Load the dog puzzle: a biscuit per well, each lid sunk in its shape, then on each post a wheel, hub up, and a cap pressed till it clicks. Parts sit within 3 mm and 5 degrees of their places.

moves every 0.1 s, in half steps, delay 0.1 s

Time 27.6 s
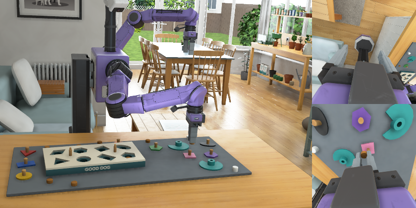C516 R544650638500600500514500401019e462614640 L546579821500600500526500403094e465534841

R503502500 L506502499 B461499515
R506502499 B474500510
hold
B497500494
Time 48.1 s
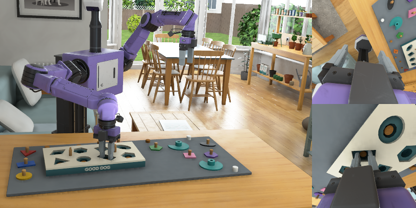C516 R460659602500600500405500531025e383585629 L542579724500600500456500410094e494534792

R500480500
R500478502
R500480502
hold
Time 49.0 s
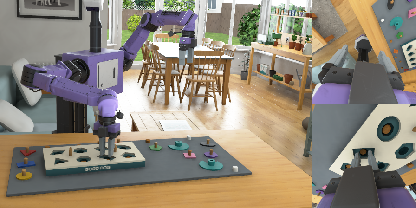C516 R460655602500600500405500531024e382585629 L542579724500600500456500410094e494534792

R498492494472506509500e504494500
R498490492464508511500e506490500
R498488490459508514500
R498488492457508516500
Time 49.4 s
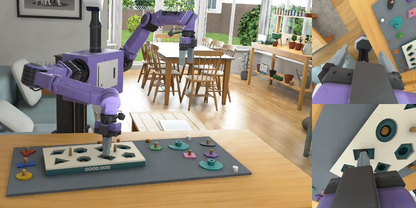C516 R460654601495599485406500534000e384583629 L542579724500600500456500410094e494534792

R498490492457508516500
R500492496459508516500
R502494498464508513500
R502498500472506511500
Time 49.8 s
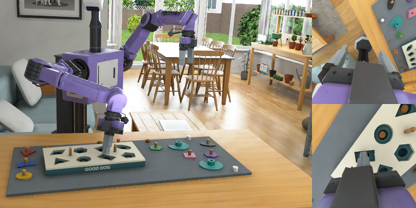C516 R460653599486593466407500538000e388578629 L542579724500600500456500410094e494534792

R502512500482504507500
R500528500
R500534500e518506497
R498530500e510508498
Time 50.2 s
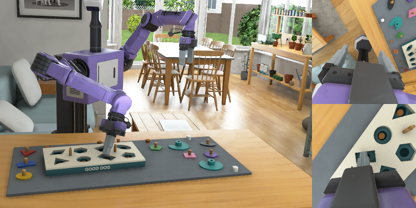C516 R460655599480587454409500541000e395573629 L542579724500600500456500410094e494534792

R500520500e506508498
R500512502e502506498
R500506502e500506498
hold
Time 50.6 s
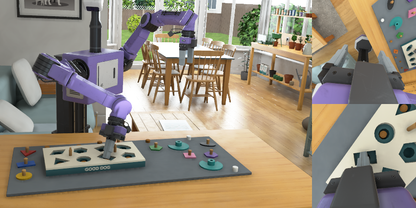C516 R460658599480587454409500541000e395574629 L542579724500600500456500410094e494534792

hold
R498502502
R496502502
hold
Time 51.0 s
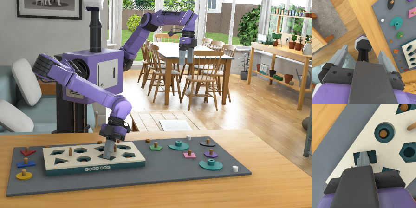C516 R460658600480587454409500540000e395575629 L542579724500600500456500410094e494534792

R496502502
R498500502
R498492502
R498482500
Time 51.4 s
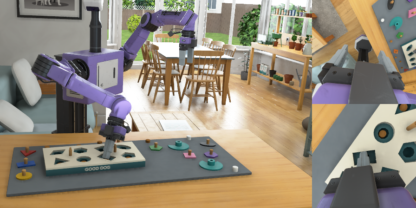C516 R460658600480587454409501540000e394575629 L542579724500600500456500410094e494534792

R500468500
R500460500502500500500
R500466502514500495500
R502478504528500489530
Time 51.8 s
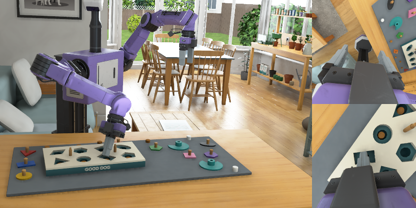C516 R459654600480587455409500540000e393574629 L542579724500600500456500410094e494534792

R502490504539500482500
R502498506545500480500e456548498
R502504504547500480500
R504508506545500480500
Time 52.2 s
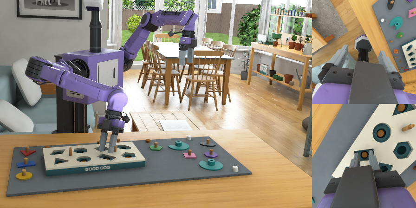C516 R460652601489596474408500540030e385580629 L542579724500600500456500410094e494534792

R504510506541500482500
R504512506535500485500
R502514504526500489500
R500514502
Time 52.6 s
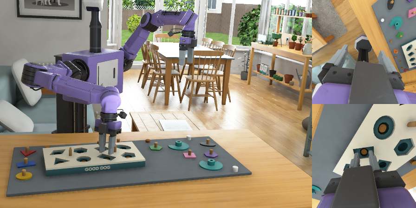C516 R460653602498600496408500540030e382584629 L542579724500600500456500410094e494535792

R500510502
R500506502
hold
hold
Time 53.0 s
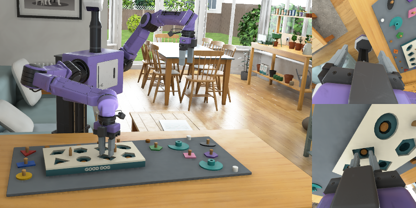C516 R460655602500600500409500540030e382585629 L542579724500600500456500410094e494535792

R500500500
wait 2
R504482508
R509466516500498500500
R519448533500490500500
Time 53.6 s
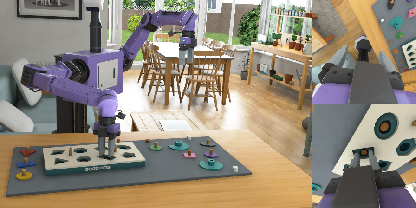C516 R460655602500600500409500540030e382585629 L542579724500600500456500410094e494535792

R528442549500480500504
R539446571500468502500e520464501
R549456588500458502500e532458501
R560472606500452502500e548454500
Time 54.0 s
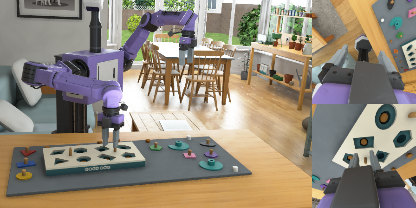C516 R464646608500600500405500532034e384581629 L542579724500600500456500410094e494535792

R569486619500448500500
R573498629502448500500
R575508635502448500500
R575516635502448500500e595454512
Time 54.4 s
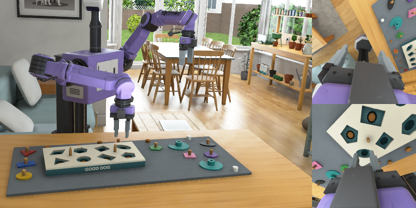C516 R475643626499600499400499506034e392573629 L542579724500600500456500410094e494534792

R575522635502448498500e603464516
R575526633502448498500e607474520
R575530631502448498500e611480526
R569532619502448498500e605492528
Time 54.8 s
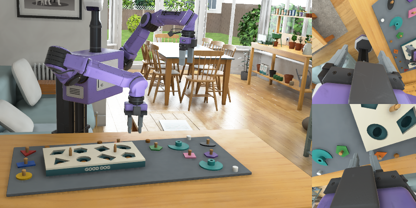C516 R487645647499600499403499477034e409565632 L542579724500600500456500410094e494534792

R560534604502448498500e593502526
R545534582502448498500e573512519
R534532561502450498500e557518514
R524530541502458498500e538520507
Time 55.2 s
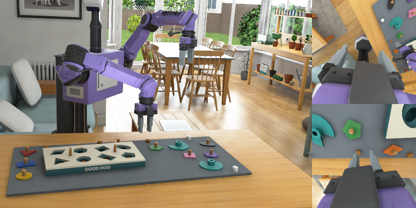C516 R497651666499600499415499447034e427565637 L542579724500600500456500410094e494534792

R515526523500466498500
R508522512
R504516506500490500500
R502510502500496500500
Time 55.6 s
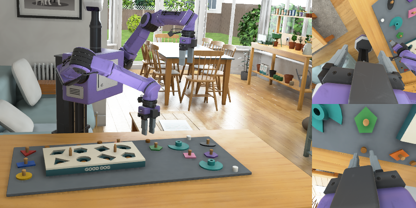C516 R500655670500600499425499433034e430567637 L542579724500600500456500410094e494534792

R500504500
hold
hold
R498512500500500500495
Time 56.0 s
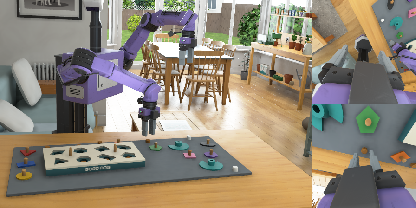C516 R500656670500600500427499432034e431568637 L542579724500600500456500410094e494534792

R498522500
R498532500
R500532500
R500526500
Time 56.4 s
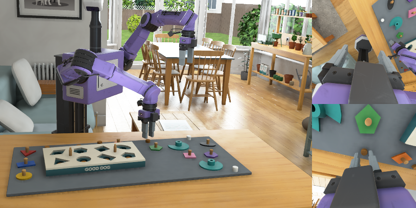C516 R500660670500600500427499432029e432569637 L542579724500600500456500410094e494534792

R500520500500500500495
R498512500
R498508500500500500495
hold
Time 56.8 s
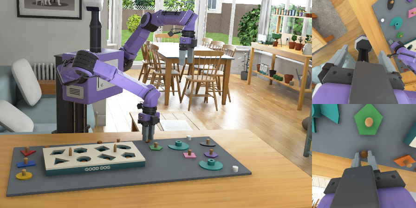C516 R500663670499600500426499432020e433570637 L542579724500600500456500410094e494534792

R500502500500500500496
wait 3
R500500500
R500482500e490500494
R500464500
R500444500
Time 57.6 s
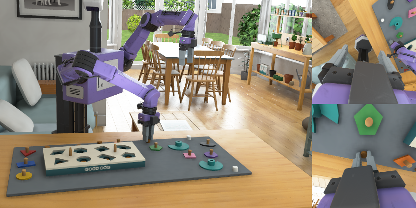C516 R500662670500600500427499432019e432570637 L542580724500600500456500410094e494534792

R498438500
R498442500
R500452500500500500500
R500470500
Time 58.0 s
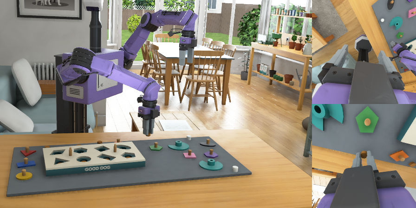C516 R500653670500600500426500432019e429566637 L542579724500600500456500410094e494534792

R500484500
hold
hold
hold
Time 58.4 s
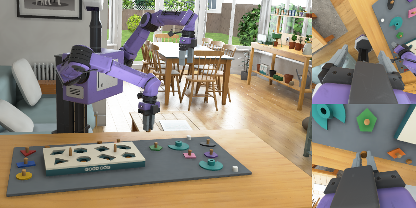C516 R500650670500600500426500432019e428565638 L542579724500600500456500410094e494534792

B500500499
B500500493
B500500481
B500500466
L498500496 B500500452
